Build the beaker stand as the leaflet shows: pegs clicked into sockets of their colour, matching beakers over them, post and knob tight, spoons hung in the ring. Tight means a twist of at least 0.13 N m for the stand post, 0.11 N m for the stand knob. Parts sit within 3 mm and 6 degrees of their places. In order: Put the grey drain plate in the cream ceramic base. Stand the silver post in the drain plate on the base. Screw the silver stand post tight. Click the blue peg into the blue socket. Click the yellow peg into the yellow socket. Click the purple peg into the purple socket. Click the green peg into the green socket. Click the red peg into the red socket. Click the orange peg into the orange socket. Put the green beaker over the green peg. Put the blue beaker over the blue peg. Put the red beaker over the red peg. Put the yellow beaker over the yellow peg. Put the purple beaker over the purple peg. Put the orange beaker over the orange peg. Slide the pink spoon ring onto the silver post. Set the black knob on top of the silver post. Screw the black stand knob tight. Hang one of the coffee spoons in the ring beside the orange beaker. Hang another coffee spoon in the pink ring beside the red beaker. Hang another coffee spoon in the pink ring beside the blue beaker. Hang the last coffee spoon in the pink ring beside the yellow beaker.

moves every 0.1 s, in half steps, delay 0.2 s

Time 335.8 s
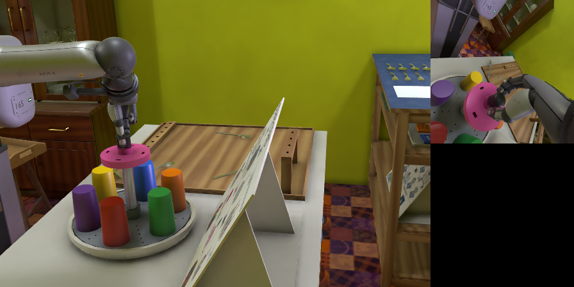C522 R448583475500600500481500598035t512515605i520563605m505563605r491534555e382542453

hold
hold
hold
Rt501505500i500496500m500496500
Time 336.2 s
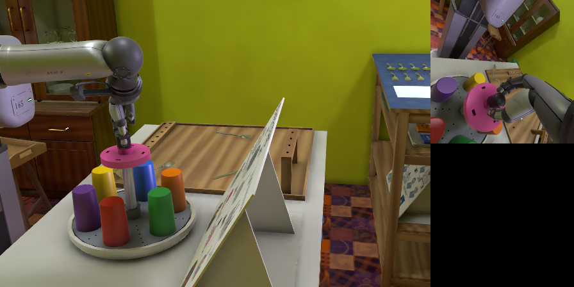C522 R447583475500600500473500596035t512515605i520563605m505563605r491534555e384542454

R498498502500502500500m500495500
R500498502500504500500t500505500i500495500
R500498502500510500500t500505500i500495500m500495500
R498498502500516500500t500504500i500495500m500495500
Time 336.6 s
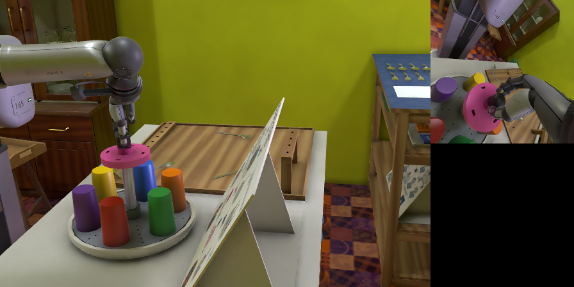C522 R448583475500600500474500597028t513519605i520560605m505559605r491534555e384542454

R498498502500530500500t500499500i500495500m501500500e474508483
R498498502500548500500t500502499i499500500m500499499
R500500502498578500500t501508498i499499499m500497498r500500499
R500498500498604498500t501511498i499498499m499495499r500500497
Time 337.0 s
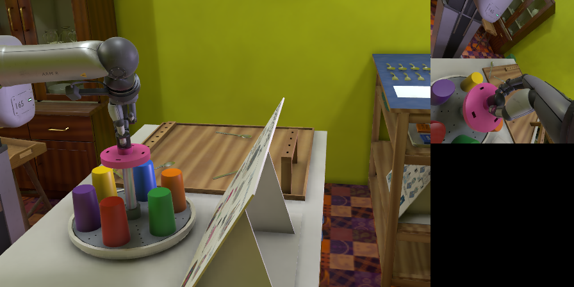C522 R448583475500600500485500599024t512520605i521556606m506557606r491534555e382542453

R500498502500620498500t501507499m500496499
R498498502502628498500t501506499i499496499
R500498502502630498500t501506498i499495499m500495498r500500498e413508475
R500498502502630498500t501508498m500494498r500500498
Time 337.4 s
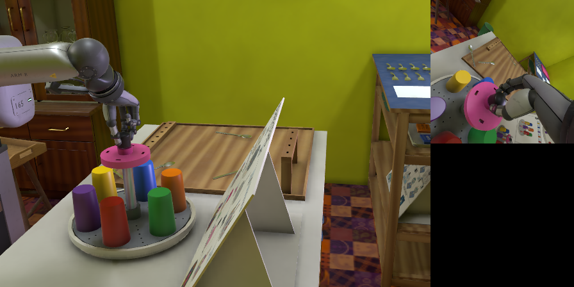C522 R448584475500600499543501591022t513523604i520557605m505558605r491534552e369542447

R500498502502630498500r500500498
R500498502502630498500r500501498
R500496502502632498500t500508498r500501498e495474507
R500496502500632498500r500501498
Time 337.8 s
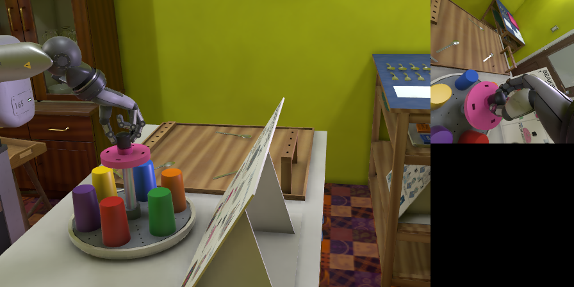C522 R447584475499600499593501537022t513523604i520557605m506557605r491534550e357542444

R500496500500634496500
R500496500498634496500
R500496500498634496500r500501499
R500496500498632496500e587438563
